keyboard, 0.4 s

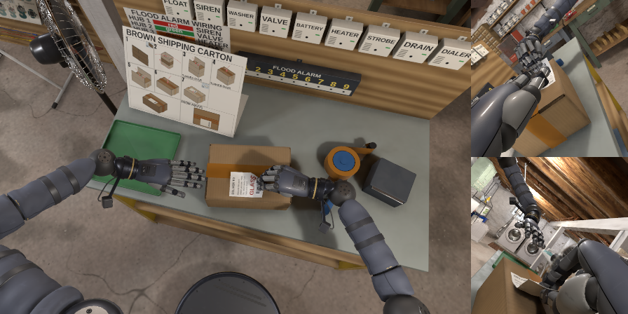R 72 848 248, -71 68 18, -66 -73 16, 0, tips 13 41 123, 20 48 125, 4 53 125, -11 46 120, -27 49 109. L -186 871 255, 38 93 -2, -93 38 5, 30, tips 55 -104 75, 27 -144 97, 4 -153 101, -18 -145 97, -39 -121 88. Base. Camera 992, -1 93 37, 100 1 0

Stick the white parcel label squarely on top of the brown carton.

R> thumb 1 1 0 L> d76 f38 s4
